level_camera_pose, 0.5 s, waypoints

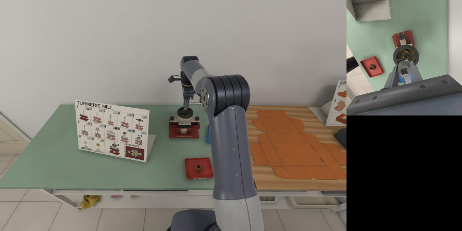R 71 533 611, 0 100 -1, -3 1 100, 31. Base. Camera 780, 0 71 70, 100 0 0
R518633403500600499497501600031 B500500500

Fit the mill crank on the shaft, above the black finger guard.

R517634404500600500497500600017
